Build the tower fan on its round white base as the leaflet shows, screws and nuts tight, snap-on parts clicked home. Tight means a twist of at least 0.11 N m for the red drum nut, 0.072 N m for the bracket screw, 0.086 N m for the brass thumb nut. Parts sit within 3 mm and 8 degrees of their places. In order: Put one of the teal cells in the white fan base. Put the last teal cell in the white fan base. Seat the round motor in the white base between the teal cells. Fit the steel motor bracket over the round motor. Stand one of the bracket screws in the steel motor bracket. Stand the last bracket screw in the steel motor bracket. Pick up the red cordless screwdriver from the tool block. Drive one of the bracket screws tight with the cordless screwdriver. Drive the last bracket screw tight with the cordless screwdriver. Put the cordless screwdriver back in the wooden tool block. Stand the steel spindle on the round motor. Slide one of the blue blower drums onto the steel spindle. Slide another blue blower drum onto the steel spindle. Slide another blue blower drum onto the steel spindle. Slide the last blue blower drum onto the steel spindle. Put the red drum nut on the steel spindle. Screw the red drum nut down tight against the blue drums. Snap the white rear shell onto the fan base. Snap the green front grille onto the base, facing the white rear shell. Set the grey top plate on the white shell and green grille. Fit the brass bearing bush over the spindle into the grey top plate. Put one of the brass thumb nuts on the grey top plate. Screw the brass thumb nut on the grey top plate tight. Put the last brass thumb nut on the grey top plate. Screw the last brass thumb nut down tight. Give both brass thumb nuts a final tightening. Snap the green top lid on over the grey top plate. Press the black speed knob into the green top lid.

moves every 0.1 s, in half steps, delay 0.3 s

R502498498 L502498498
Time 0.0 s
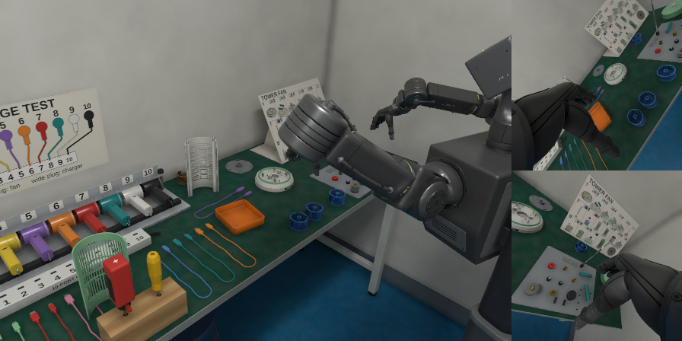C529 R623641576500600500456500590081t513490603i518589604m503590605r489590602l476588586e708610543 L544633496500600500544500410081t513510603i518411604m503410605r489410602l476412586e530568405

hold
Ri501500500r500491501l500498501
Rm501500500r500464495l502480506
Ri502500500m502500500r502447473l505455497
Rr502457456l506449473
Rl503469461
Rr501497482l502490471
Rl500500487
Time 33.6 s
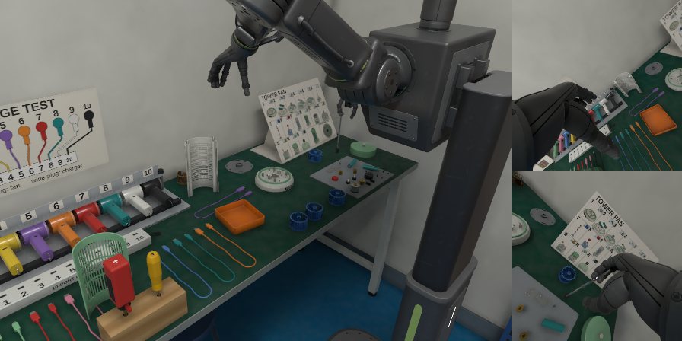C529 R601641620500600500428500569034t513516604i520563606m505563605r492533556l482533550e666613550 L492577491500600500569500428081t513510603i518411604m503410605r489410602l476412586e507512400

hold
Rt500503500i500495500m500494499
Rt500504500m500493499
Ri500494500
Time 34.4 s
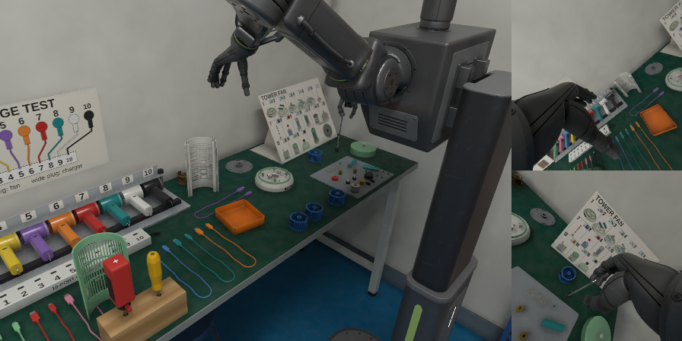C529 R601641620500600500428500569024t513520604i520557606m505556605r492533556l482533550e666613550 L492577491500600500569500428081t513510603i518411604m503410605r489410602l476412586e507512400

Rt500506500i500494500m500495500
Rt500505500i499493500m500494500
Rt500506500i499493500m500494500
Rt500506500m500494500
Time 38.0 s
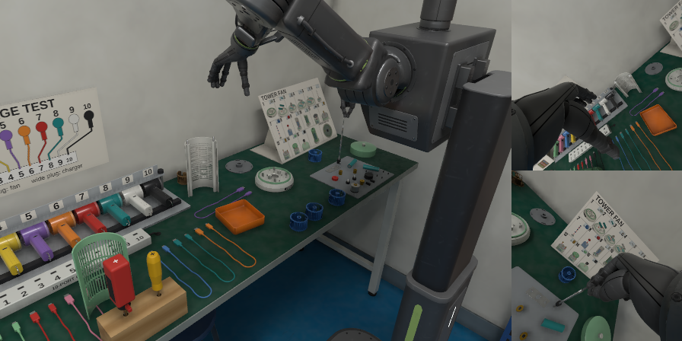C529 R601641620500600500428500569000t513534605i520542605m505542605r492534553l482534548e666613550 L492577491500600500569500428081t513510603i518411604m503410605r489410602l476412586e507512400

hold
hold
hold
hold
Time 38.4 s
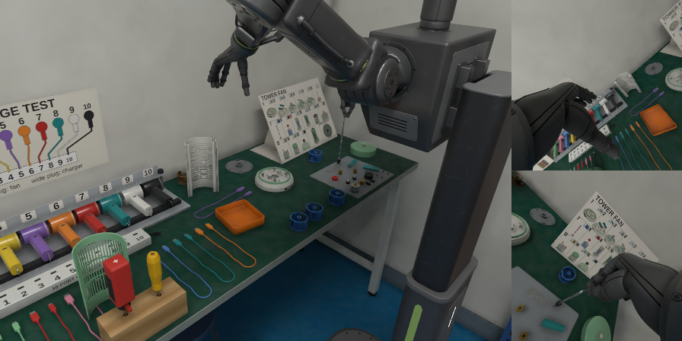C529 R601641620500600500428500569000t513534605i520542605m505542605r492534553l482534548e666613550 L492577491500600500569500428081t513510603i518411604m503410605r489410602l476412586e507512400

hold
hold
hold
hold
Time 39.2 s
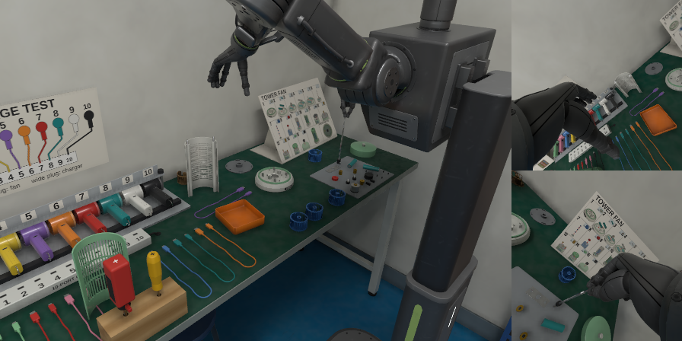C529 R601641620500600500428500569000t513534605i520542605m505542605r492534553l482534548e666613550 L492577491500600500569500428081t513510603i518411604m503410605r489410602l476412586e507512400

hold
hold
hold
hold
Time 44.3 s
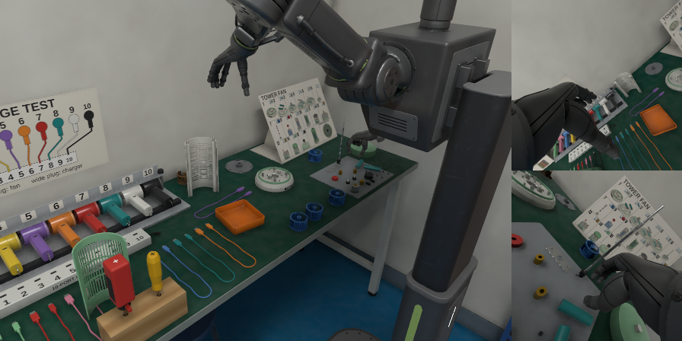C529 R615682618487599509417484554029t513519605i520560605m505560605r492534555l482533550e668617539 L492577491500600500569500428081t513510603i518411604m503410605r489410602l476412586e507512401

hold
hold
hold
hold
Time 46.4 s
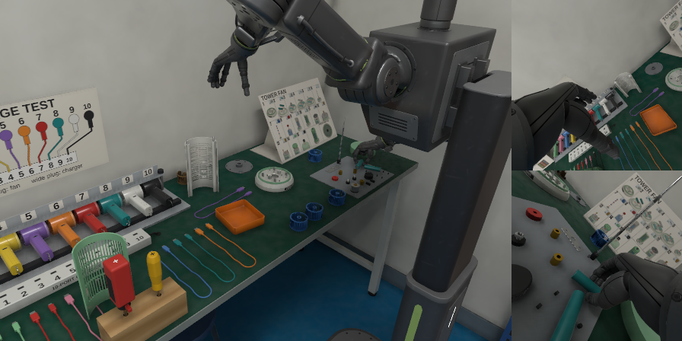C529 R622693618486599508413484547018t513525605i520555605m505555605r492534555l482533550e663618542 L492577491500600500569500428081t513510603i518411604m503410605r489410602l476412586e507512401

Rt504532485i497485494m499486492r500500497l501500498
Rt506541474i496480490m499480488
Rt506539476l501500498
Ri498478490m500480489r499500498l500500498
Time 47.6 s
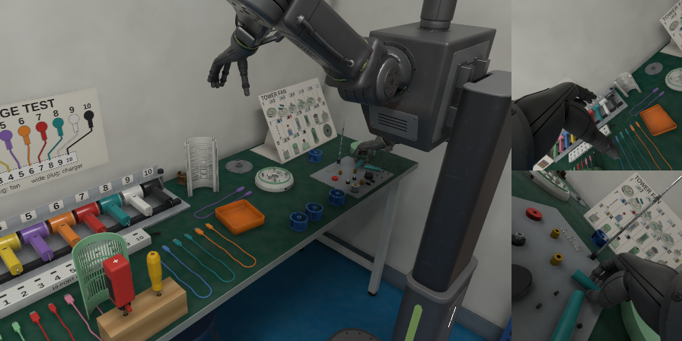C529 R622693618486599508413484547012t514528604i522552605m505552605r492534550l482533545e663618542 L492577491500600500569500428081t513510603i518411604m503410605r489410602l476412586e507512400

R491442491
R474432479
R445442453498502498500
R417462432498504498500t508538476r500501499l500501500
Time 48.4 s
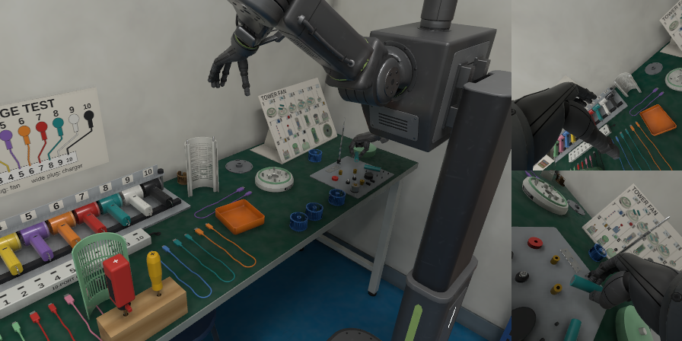C529 R613682610489599507414487549011t508529603i521550605m507554606r492535547l482535543e672616537 L493577491500600500569500428081t513510603i518411604m503410605r489410602l476412586e507512401

R386488412496506498500t512538476m498476486e434544442
R385488416496506498500
R379488433496506498500
R373488451496506496500
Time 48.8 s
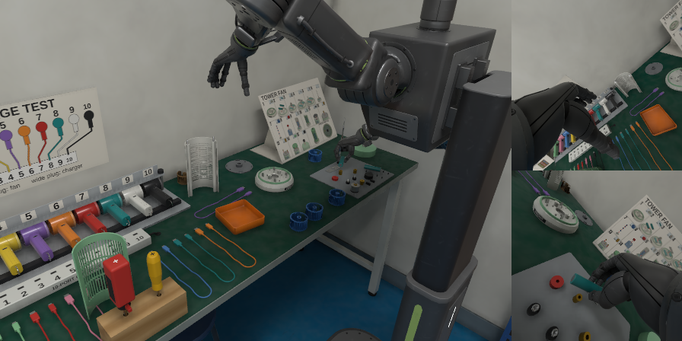C529 R594680596491599505415490552011t509528604i521551605m505554606r492536547l482535543e667623529 L492577491500600500569500428081t513510603i518411604m503410605r489410602l476412586e507512401

R366488474496506496500m498479488e394518512
R360486492496506496500e397506540
R357486503496506496500e400494567
R356486507496506498500e400482581
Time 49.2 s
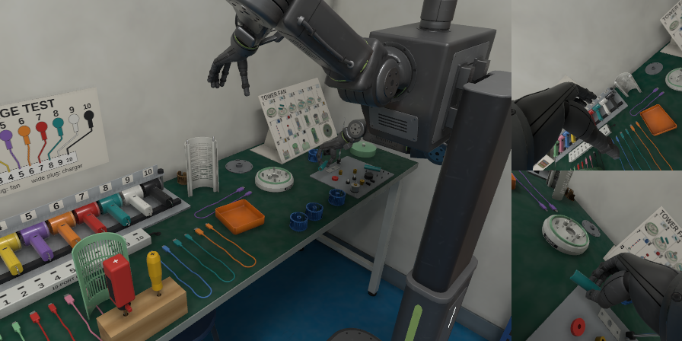C529 R574678585493600503417493555012t514528604i521551605m506552605r492536547l482535543e653629521 L492577490500600500569500428081t513510603i518411604m503410605r489410602l476412586e507512401

R358486509496506498500e397470587
R360488510496506498500e391458586
R366492510496504498500e388448581
R380498512496504498500t504539475i495478489m500482489e386444563
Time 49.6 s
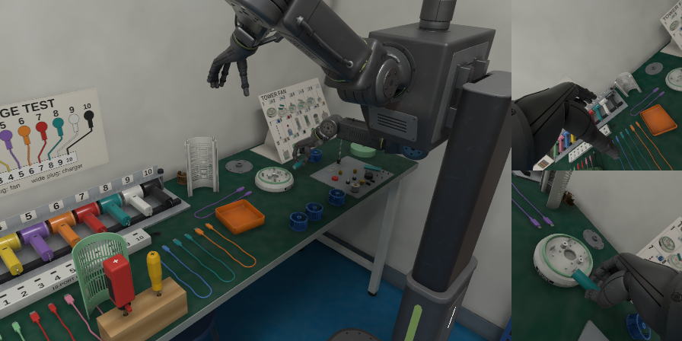C529 R551677585496600500419497558011t515527604i521552605m504551604r492536547l482535543e636629530 L492577491500600500569500428081t513510603i518411604m503410605r489410602l476412586e507512400

R414516510498504498500e405454537
R449532506e430470514
R479532504e459484503
hold
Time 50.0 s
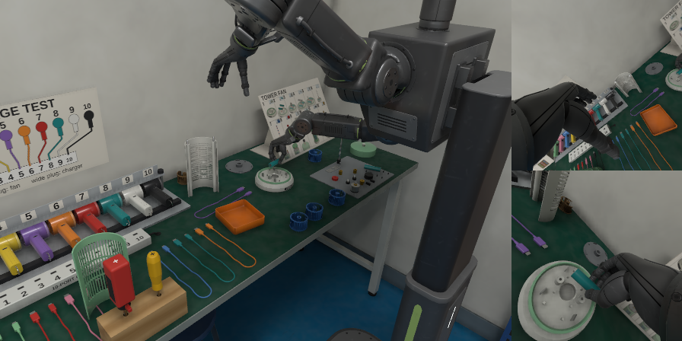C529 R529677587498600498420500561011t515527604i522552605m505551604r492536547l482535543e618622543 L492577491500600500569500428081t513510603i518411604m503410605r489410602l476412586e507512400

hold
hold
hold
hold
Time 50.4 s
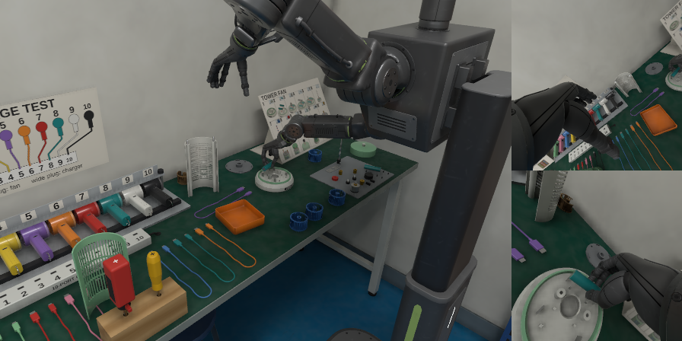C529 R524681588499600498421500561012t514527604i523551605m507552605r492536547l482535543e610618544 L492577490500600500569500428081t513510603i518411604m503410605r489410602l476412586e507512400

R504498498504514498500
R506496499508528497500
R506496499508526497500
R504496500
hold
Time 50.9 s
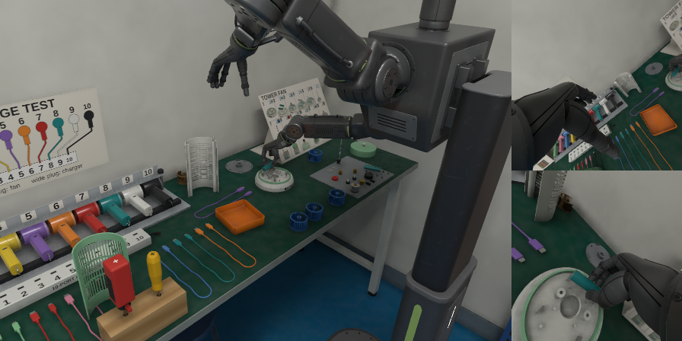C529 R524681588499600498422500563012t514527604i523551605m507552605r492536547l482535543e610618544 L492577491500600500569500428081t513510603i518411604m503410605r489410602l476412586e507512400

hold
R504498500500502500500
hold
hold
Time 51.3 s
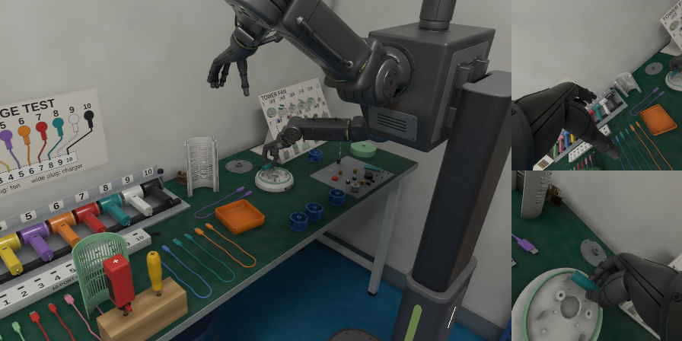C529 R525681588500600502429499571012t514527604i523551605m507552605r492536547l482535543e608619541 L492577490500600500569500428081t513510603i518411604m503410605r489410602l476412586e507512400

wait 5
R504504502
R504510502500500498500
R504514500t507540474i493479489m497481490
R504514500
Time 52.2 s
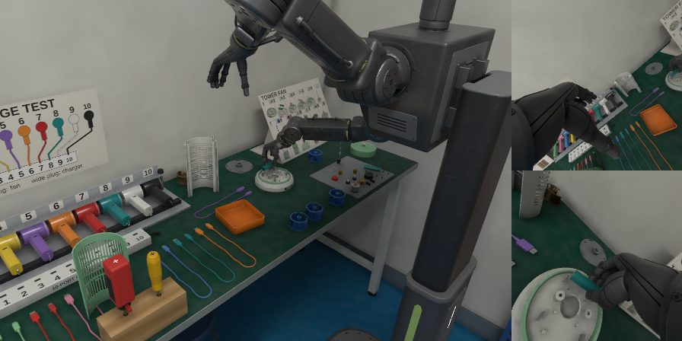C529 R525681588500600502430499571012t514527604i523551605m507552605r492536547l482535543e608619541 L492577490500600500569500428081t513510603i518411604m503410605r489410602l476412586e507512400

R504512498
R502510498
hold
R502502500
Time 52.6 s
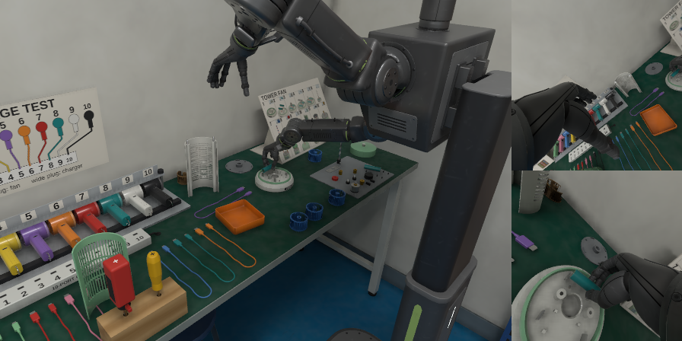C529 R525683588501600502430499571012t514527604i522551605m507552605r492536547l482535543e607619541 L492577490500600500569500428081t513510603i518411604m503410605r489410602l476412586e507512400

hold
hold
hold
R502500498
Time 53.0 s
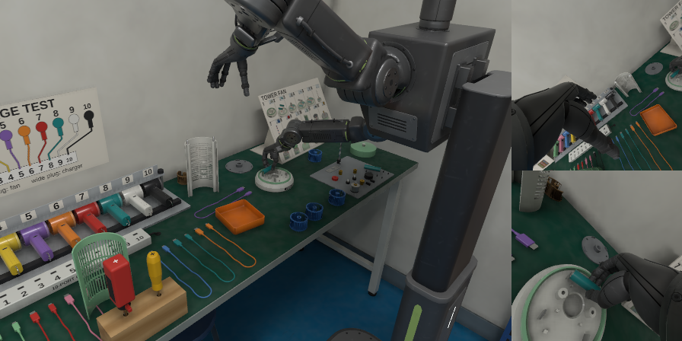C529 R525684588501600502430499571012t515527604i522551605m507552605r492536547l482535543e607618541 L492577490500600500569500428081t513510603i518411604m503410605r489410602l476412586e507512400

hold
hold
hold
hold
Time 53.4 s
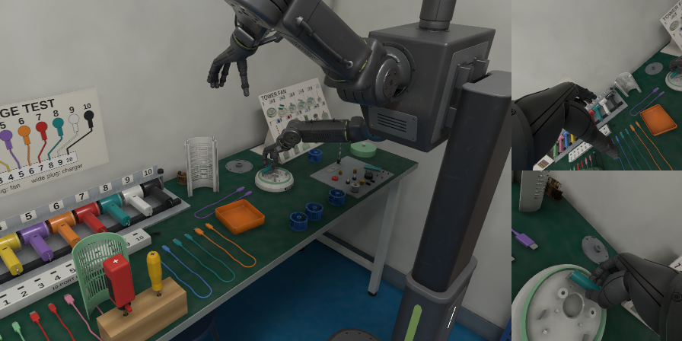C529 R525684588501600502430499571012t515527604i522551605m507552605r492536547l482535543e607618541 L492577490500600500569500428081t513510603i518411604m503410605r489410602l476412586e507512400

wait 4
R502500500
R502504500
R502508500
R502510498
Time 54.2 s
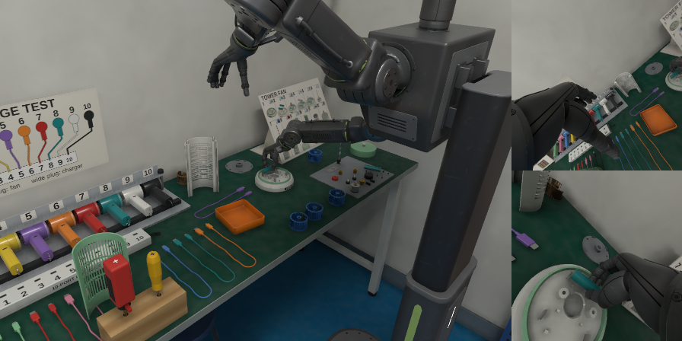C529 R525684588501600502430499571012t515527604i522551605m507552605r492536547l482535543e607618541 L492577490500600500569500428081t513510603i518411604m503410605r489410602l476412586e507512400

R502510498
R502512498
R502516498
R504518498
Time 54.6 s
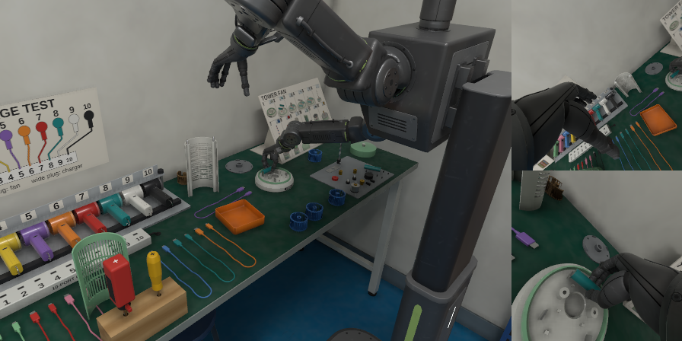C529 R525686588501600502430499571012t515527604i522551605m507552605r492536547l482535543e606618541 L492577490500600500569500428081t513510603i518411604m503410605r489410602l476412586e507512400

R504518498500500500500
hold
Ri495480491m497482492
hold
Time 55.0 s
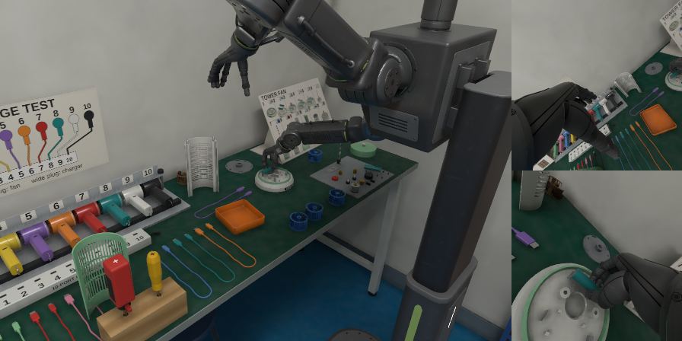C529 R525686588500600502430499571012t514527604i522551604m507551604r492536547l482535543e605618541 L493577490500600500569500428081t513510603i518411604m503410605r489410602l476412586e507512400

R506516499t505540475m498481490
hold
hold
R508510501
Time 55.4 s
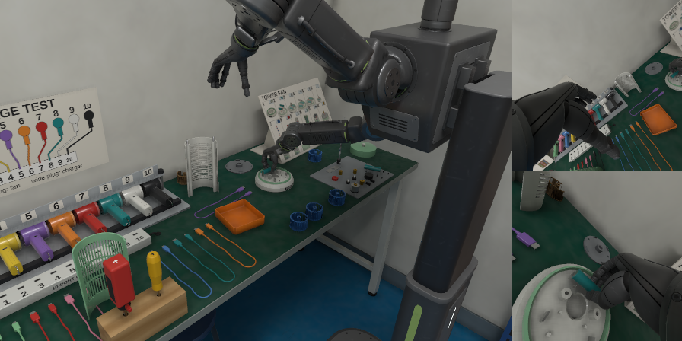C529 R524686588500600503430498571012t512527604i519551604m504551604r492536547l482535543e605618541 L492577490500600500569500428081t513510603i518411604m503410605r489410602l476412586e507512401

R508506501
R506500503500500498500
R506496503
R504494500507494495500
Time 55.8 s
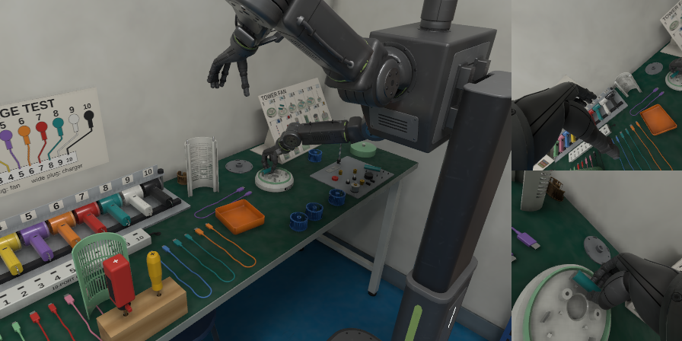C529 R524686588500600503430498571012t511526604i518551604m503551603r492536547l482535543e605618541 L492577490500600500569500428081t513510603i518411604m503410605r489410602l476412586e507512401

R504492498509490489500
R504492498509490489500
hold
hold
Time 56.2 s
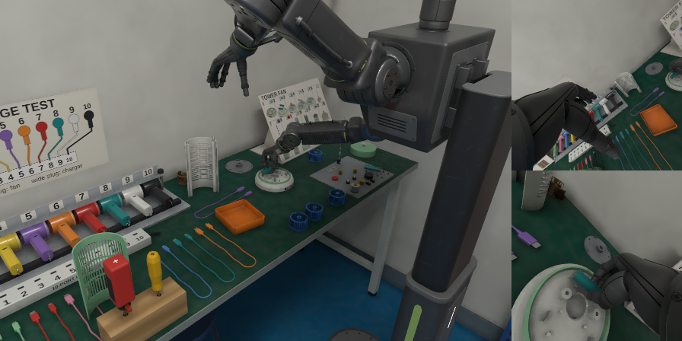C529 R524686588502600504429498570012t512527604i518551604m503551604r492536547l482535543e605618540 L492577490500600500569500428081t513510603i518411604m503410605r489410602l476412586e507512400

hold
hold
Rt505539476i498478490m501480488
R502496498502496500500
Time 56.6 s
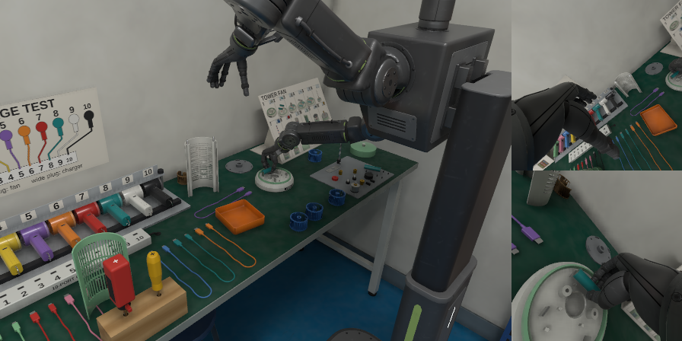C529 R524686588505600507426499567012t513527604i518552605m503551605r492536547l482535543e605618541 L492577491500600500569500428081t513510603i518411604m503410605r489410602l476412586e507512400

R502498498504490500500
R502498496504488498500
hold
hold
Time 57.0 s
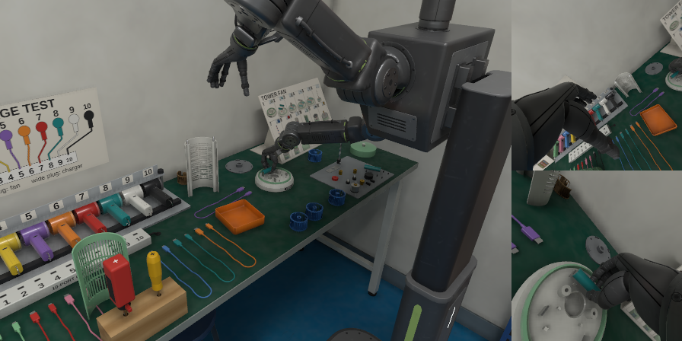C529 R524686588505600508425499567012t513527604i520552605m504551605r492536547l482535543e605618541 L492577491500600500569500428081t513510603i518411604m503410605r489410602l476412586e507512400

R502498496500496500500
hold
R502498496500498500500
Rt501531485i497483493m500485492
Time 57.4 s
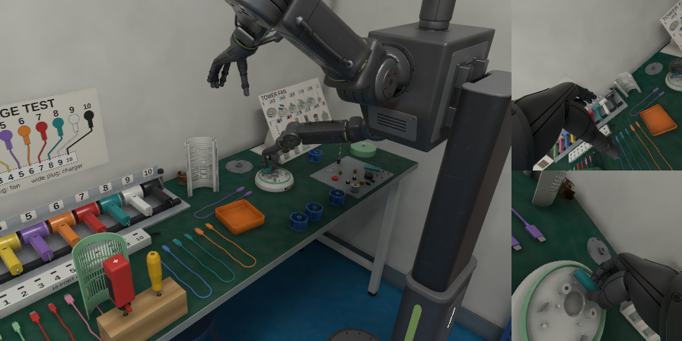C529 R524686588506599509423498563012t514527604i520552605m504551605r492536547l482535543e606618541 L492577491500600500569500428081t513510603i518411604m503410605r489410602l476412586e507512400

Rt500511497i499494498m500495498
Rt500499500i500501500m499500500
Rt500499500i500501500m499501500
Rt500499500i500502500m499502500
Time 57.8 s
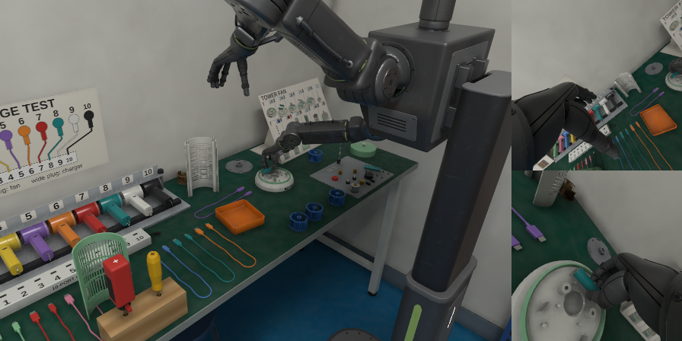C529 R525686588505599509422498563012t514527604i521552605m506551605r492536547l482535543e606618541 L492577491500600500569500428081t513510603i518411604m503410605r489410602l476412586e507512400

Rt500498499m500502499
Rt500494499i500505499m500505499r500500501l500499501
Rt499493500i499508500m501508500r500498503l500500502
Rm501506501r500499505l500499503
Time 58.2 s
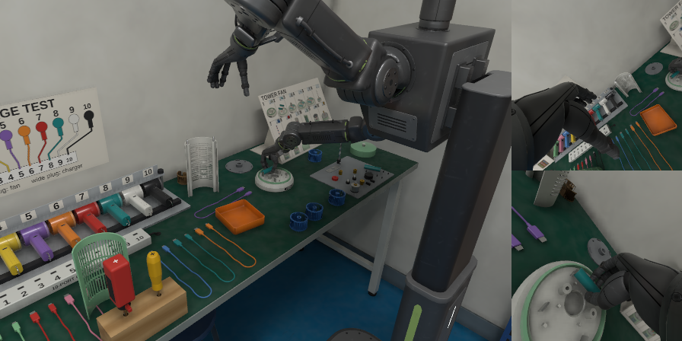C529 R524686587505599509422498563017t514525604i521555606m504554605r492536547l482535543e606618541 L492577490500600500569500428081t513510603i518411604m503410605r489410602l476412586e507512400

Ri499502500r500499503l501498505
Ri500499500r500500502
Ri500498500r500500502l500500502
Rl500500502
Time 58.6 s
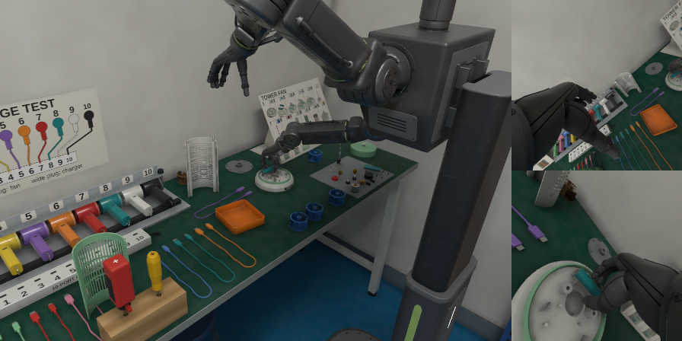C529 R524686587506599509422499563031t514518604i520563605m505561605r492534551l481534545e606618541 L492577490500600500569500428081t513510603i518411604m503410605r489410602l476412586e507512400

Rt499501500r500500502
hold
R498498498496504504500r500500502
R495498493489508507500
R493498491487510509500
R493498491487510509500
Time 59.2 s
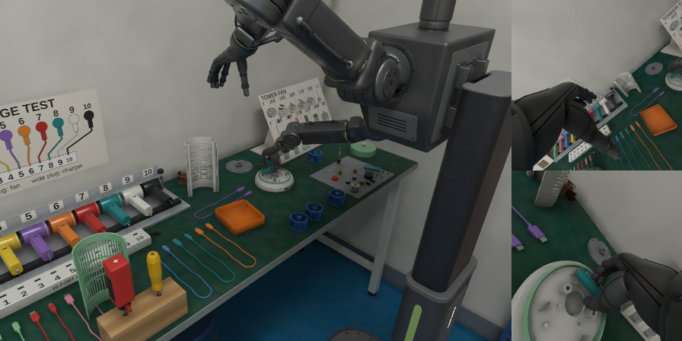C529 R524686587506599509422499563030t513518604i520561605m505561606r492534554l482533550e606618541 L492577490500600500569500428081t513510603i518411604m503410605r489410602l476412586e507512400

R497498494489508507500
hold
hold
hold
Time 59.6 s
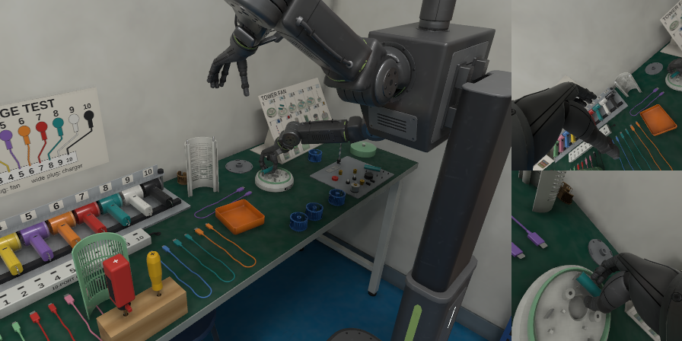C529 R523686586502600503425500566030t513518604i520561605m505561606r492534555l482533550e605618541 L492577490500600500569500428081t513510603i518411604m503410605r489410602l476412586e507512400

hold
R502498500t500504501i500495500m500494500
hold
Rt500504500i500495500m500494499
Rt500506500i500495500m500494500
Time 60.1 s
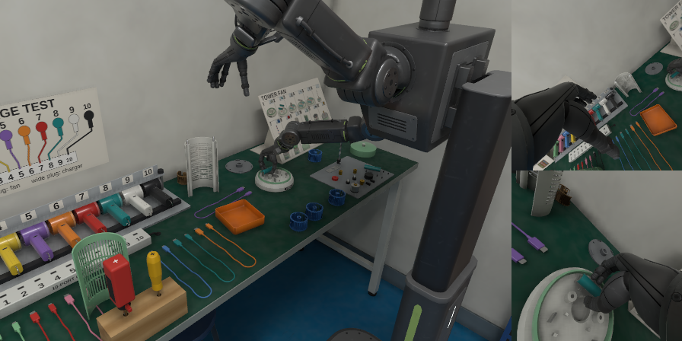C529 R522686586500600500426500568030t513518604i520561605m505561606r492534555l482533550e605618541 L492577490500600500569500428081t513510603i518411604m503410605r489410602l476412586e507512400

Ri500495500m500494500
Rt500505500i500495500m500495500
Rt501508498i499496499m500496498
Rt503524490i498488495m499488494r500500498l500500498
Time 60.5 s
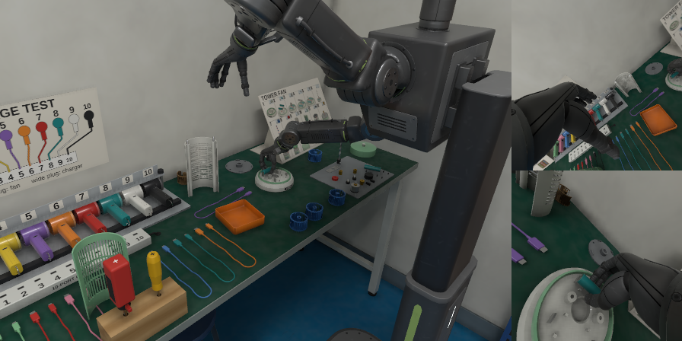C529 R522686586500600500426500568019t513523605i520555605m505554605r492534555l482533550e605618541 L492577490500600500569500428081t513510603i518411604m503410605r489410602l476412586e507512400

Rt505537479i497481491m499481489
Rt506540475i497478489m499479487r500500497l501500498
Rm500478487l501501498
Ri497477490r500500498
Rr500500498l500500498
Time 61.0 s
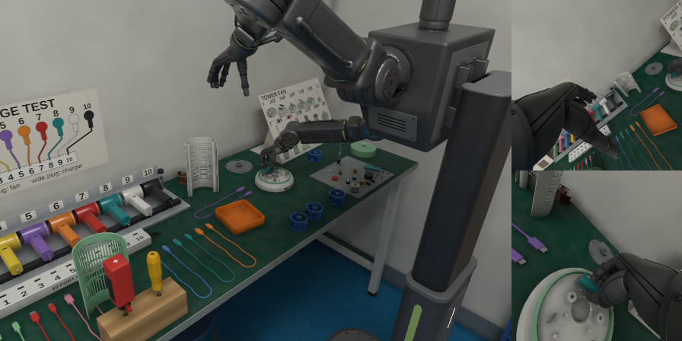C529 R522686586500600500426500568013t513527604i520552605m505552606r492534554l482533549e605618541 L492577490500600500569500428081t513510603i518411604m503410605r489410602l476412586e507512400

Rt506539476r500500498l500500498
hold
Ri497477489r499500498l500500498
hold
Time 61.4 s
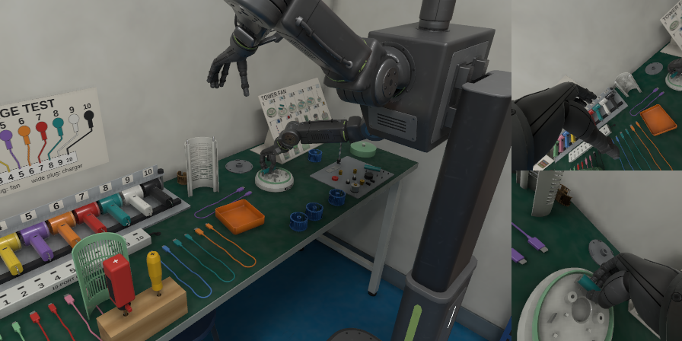C529 R522686585500600500426500568012t513528604i519552605m504551605r492534551l482534546e605618541 L492577490500600500569500428081t513510603i518411604m503410605r489410602l476412586e507512400

R504502500
R504506500r500501498l500501499
R504510500
R504512498
R504516498
R504516498
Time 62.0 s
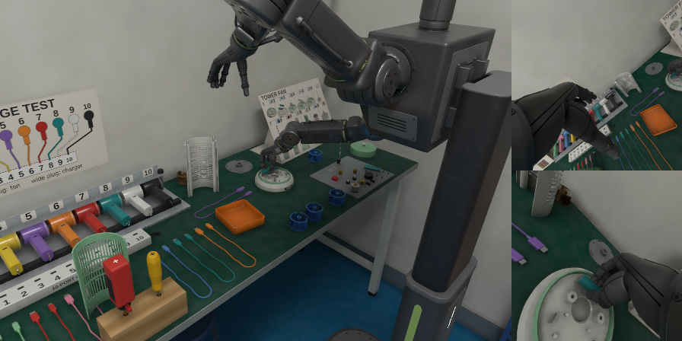C529 R522686586500600500426500568012t513528604i519552605m504551605r491534549l482534544e605617541 L492577490500600500569500428081t513510603i518411604m503410605r489410602l476412586e507512400

R504514498
hold
hold
hold
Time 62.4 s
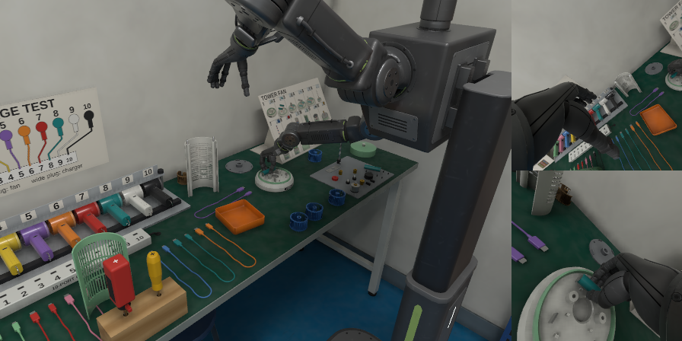C529 R522687585500600500426500568011t513527604i519552605m504551605r492535547l482535543e604617541 L492577490500600500569500428081t513510603i518411604m503410605r489410602l476412586e507512400

R504508500
R504502500
R504498498
R504492498
R504492498
R504492498t505539476m500479488r500501499
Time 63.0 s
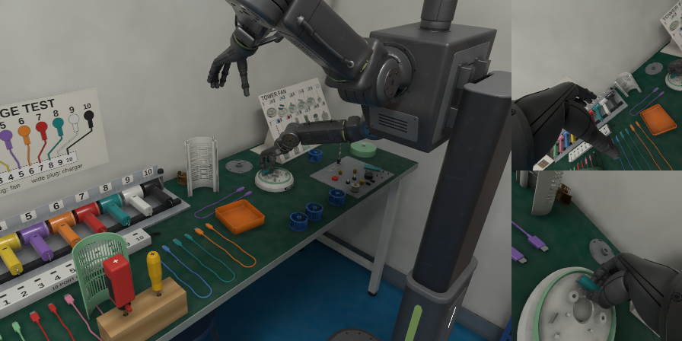C529 R522687585500600500426500568012t512527604i519552605m504551605r492535547l482535543e604617541 L492577490500600500569500428081t513510603i518411604m503410605r489410602l476412586e507512401

hold
L506498497
R504494500
R504498500
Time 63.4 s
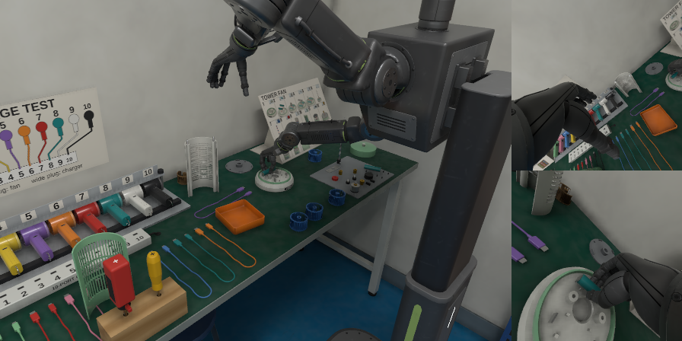C529 R522687585501600500426500568012t512527604i519552605m504551605r492535547l482535543e605618540 L492577491500600500569500428081t513510603i518411604m503410605r489410602l476412586e507512400

hold
hold
hold
hold
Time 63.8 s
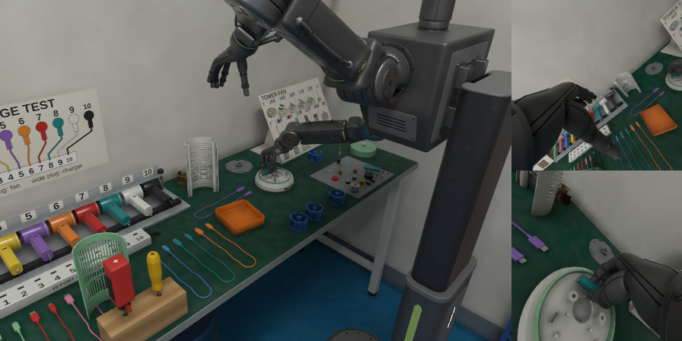C529 R522686586500600500426500568012t512528604i519552605m504551605r492536547l482535543e605618540 L492577490500600500569500428081t513510603i518411604m503410605r489410602l476412586e507512400

hold
hold
hold
R504494498
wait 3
Rt502531485i498482493m500483492
Rt500511497i500494498m500494498
Rt500499500i500501500m501500500
Rt501499500m501501500
Rt500499499i500501499m500501499
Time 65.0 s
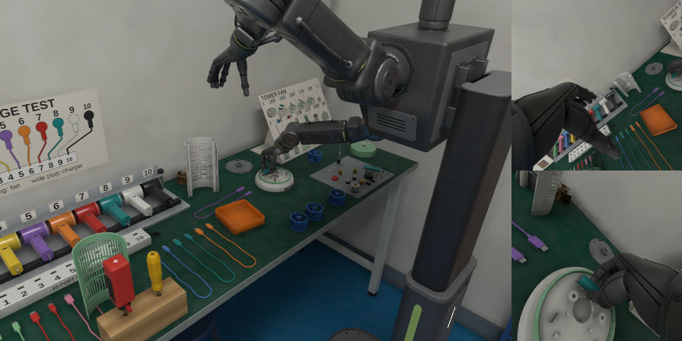C529 R523686586500600500426500568012t512528604i519552606m503552605r492536547l482535543e605618540 L492577491500600500569500428081t513510603i518411604m503410605r489410602l476412586e507512400

Rt500498499i500502499m500502499
Rt500494500i500505500m500505499r500499501l500500501
Rt500493500i500507500m501507499r500498503l500499503
R502500500i501504500m501504500r500499505
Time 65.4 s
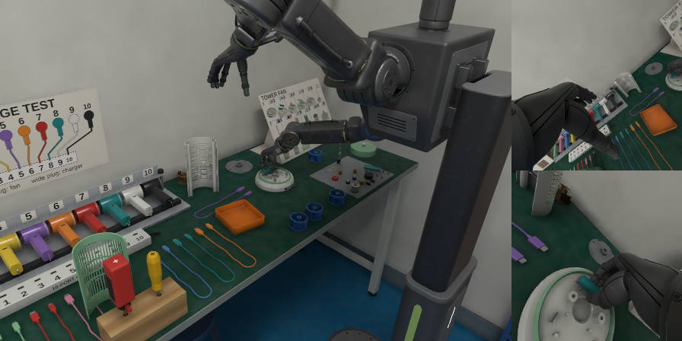C529 R523686585500600500426500568017t512525604i519555606m504554606r492536547l482535543e605618540 L492577490500600500569500428081t513510603i518411604m503410605r489410602l476412586e507512400

Rt501498500i501501500l501499505
Ri501499500r500500502
Rm501500500r500500502l500499503
hold
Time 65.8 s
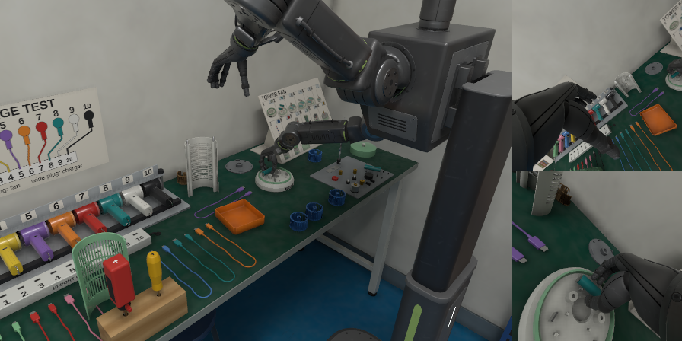C529 R523686585500600500426500568029t512519604i519561605m504560605r492534550l482534545e605618540 L492577490500600500569500428081t513510603i518411604m503410605r489410602l476412586e507512400

Rr500500502l500500501
R502494498
R502470498r500500502
R508444501
R536434506500510500500
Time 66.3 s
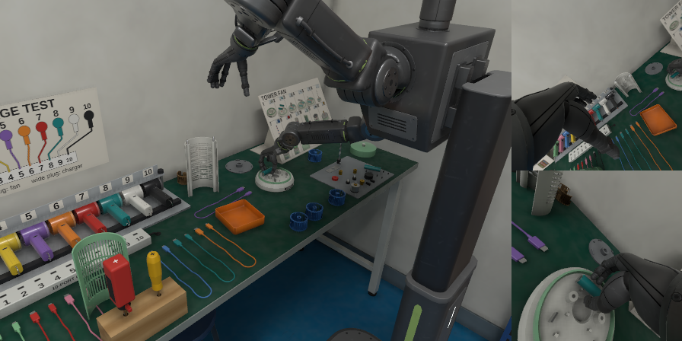C529 R523686585500600500426500568029t513518604i520560605m506560605r492534554l482533550e605618540 L492577490500600500569500428081t513510603i518411604m503410605r489410602l476412586e507512400

R567442514500522500500e575522515
R604462520500534500500e597524515
R630482525500542500500e605528498
R644494529500546500500e603528482
